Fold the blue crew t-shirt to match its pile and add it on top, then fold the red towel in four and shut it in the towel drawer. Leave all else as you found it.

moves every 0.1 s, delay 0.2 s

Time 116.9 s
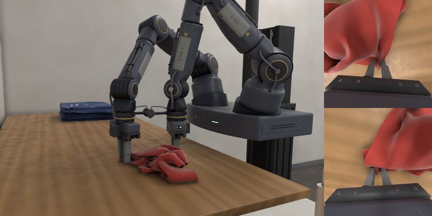C506 R469566464500600499566500425012e490454518 L511566474500600499486500599011e528432467

hold
R501503501500500500496 L500501500500500500496
R502503501500500500504
L501502500
hold
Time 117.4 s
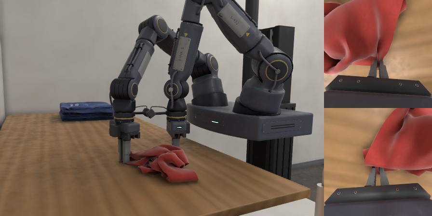C506 R469566464500600499566500425011e490454518 L511566474500600500486500599006e528432467

R501499500 L501499500
R501499500500500500490
L500500500500500500503
R501501501500500500505
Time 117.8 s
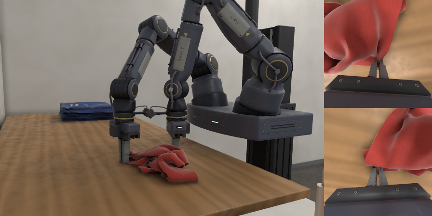C506 R469566464500600499566500425006e490454518 L511566474500600500486500599006e528431467

hold
R501500501500500500504
R501500501500500500492 L501500501500500500494
R500498501 L501498501
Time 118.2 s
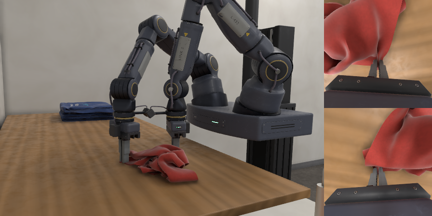C506 R469566464500600499566500425011e490454518 L510566474500600500486500599007e528432467

R500496501500502500500 L502494501
R499491501500503500500 L502489501
R499487500500504500500 L502484501
R498483500500505500500 L503479501
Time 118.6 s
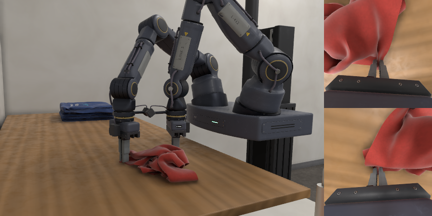C506 R469565464500600499564500424004e491453518 L511565474500600500486500599004e530430466

R497480500500507500500 L504474502
R496476501500508500500 L504472502
R495474501500509500500 L504471502500499500500
R495473502501509500500 L505472503
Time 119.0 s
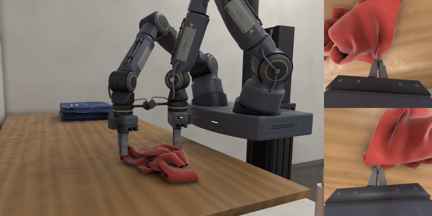C506 R467558464500600499558500419004e492448520 L512556474500600500486500599004e539422464

R495472502500509500500 L505470503500499500500
R495471502500509500500 L505470503500499500500
R495472502500509500500 L505472503500498500500
R494472502500509500500 L505473503
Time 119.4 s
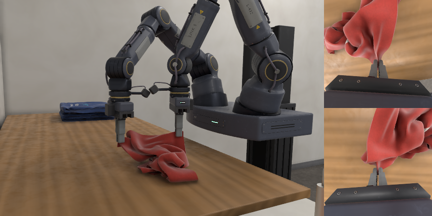C506 R465547464500600500548500412004e493443523 L513544475500600500485500599004e550415462

R494471502500509500500 L505472503
R495471503500509500500 L505473504500499499500
R494470503500508500500 L506474504
R494472503500508500500 L506476504500498500500
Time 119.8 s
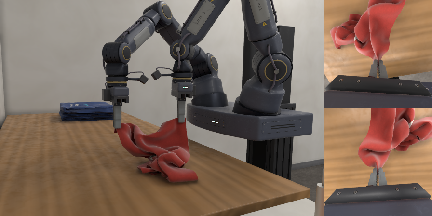C506 R463536465500600500537500407004e495438526 L515532476500600500483500599004e561411461

R494471503500508500500e506491503 L506476504
R495474503500507500500 L505479504
R496477503500506500500 L504482504
R497483502500505500500 L503486503500499500500
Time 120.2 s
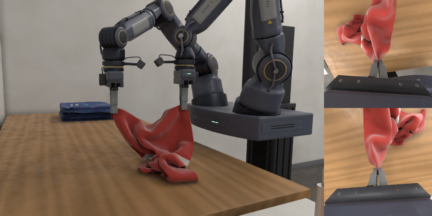C506 R460524466500600500526500403004e497434529 L517522477500600500482500598004e571408460

R498486502500504500500 L503489503
R499492501 L502494502
hold
R500499501
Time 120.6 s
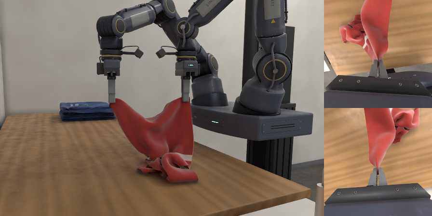C506 R459517466500600500520500402004e498432530 L518517478500600500481500598004e575407460

hold
R501499501
hold
hold
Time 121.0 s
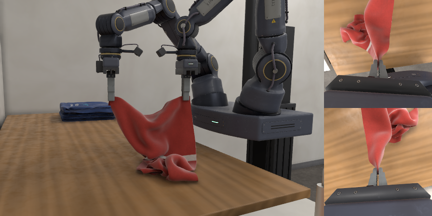C506 R458517467500600500520500402004e498432530 L518517478500600500481500598004e575407460

hold
hold
hold
hold
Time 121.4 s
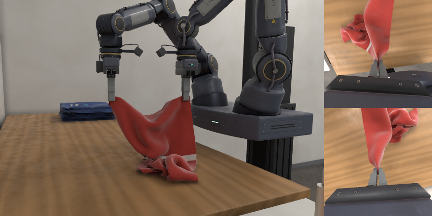C506 R459517466500600500520500402004e498432530 L518517478500600500481500598004e575407460

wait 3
R501495501500502500500 L502495499500500500500
R501490501500503500500 L504490498500501500500
R501483501500504500500 L505483496500503500500
R502479502500504500500 L506479494500504500500
R502473503500506500500 L507473492500505500500
R503468504500507500500 L509469491500507500500
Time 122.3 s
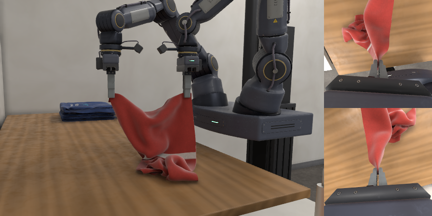C506 R459513467500600500516500401004e499431531 L520512477500600500484500599004e581406458

R504466505500508500500 L509466490500507499500
R505466506500507500500 L509467490500507499500
R504466507500508500500 L509466490500507500500
R504466507500508500500 L509467491500508500500
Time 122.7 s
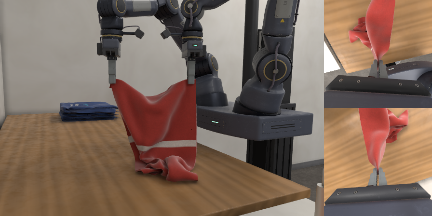C506 R460500468500600500507500400004e502426534 L523500473500600500492500600004e593407456

R505467507500508500500 L508467491500508500500
R505465508500508500500 L508466491500508499500
R506466510501509500500 L508466491500509499500
R507465511500510500500 L508466490499510500500
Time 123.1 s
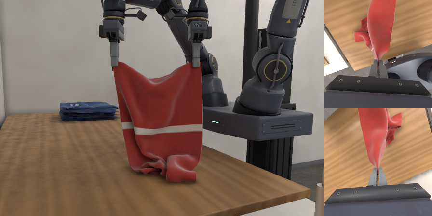C506 R461486470500600500496500400004e505423537 L526486468500600501503499600004e602408455

R508467513500510500500 L508467490499510500500
R509466514500510500500 L508467491500510500500
R509468515500510500500 L507468492500510499500
R509468515500510500500 L506468491500510500500
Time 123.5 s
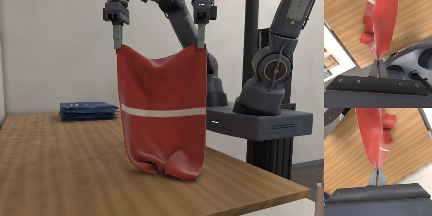C506 R464473475500600500482500402004e508419541 L529472464500600500516500599004e607409455

R510468517500510500500 L506468492499511500500
R511469517500510499500e511492507 L506469493499511500500
R511469517500511500500 L505470493500511500500
R511470517501512500500 L503470493500512500500
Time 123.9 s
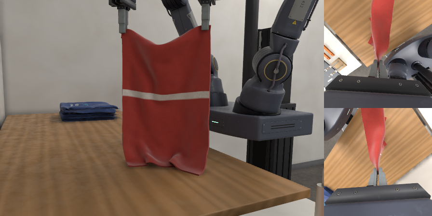C506 R468460481500600500469500405004e512415545 L532460460500600500530500595004e609409455

R512470519501513500500 L502471493500512500500
R513472519500512500500 L501472494500512500500
R512476517500511500500 L500476495500511500500
R511480515500509500500 L500480496499509500500
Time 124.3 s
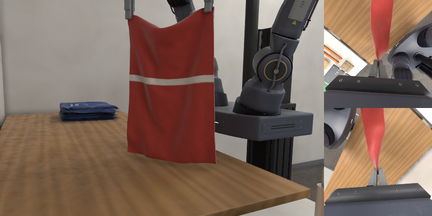C506 R472448488500600500453500411004e516412549 L533448457500600500545500589004e608409455

R508485512500507499500 L500486497499507500500
R506489509500505500500 L500489499500505500500
R504494505 L500494500
hold
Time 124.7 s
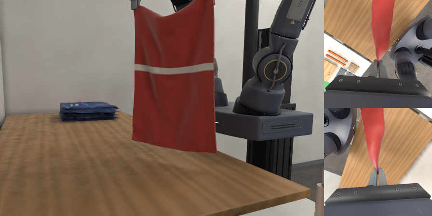C506 R476440493500600500443500418004e519410552 L532440455500600500555500583004e606409455

L501499501500501500500
L501499501
hold
hold
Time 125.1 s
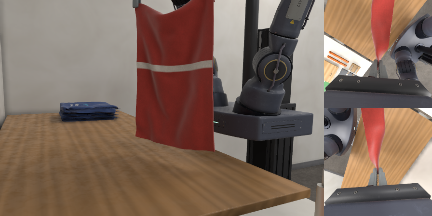C506 R476439493500600500443500418004e519410552 L532439455500600500557500582004e605409455

hold
R501499502
L501500502
hold
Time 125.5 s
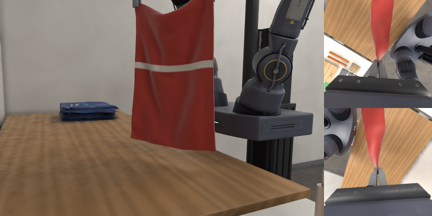C506 R476439493500600500443500418004e519410553 L532439455500600500557500582004e605409455

L501499502
hold
hold
hold
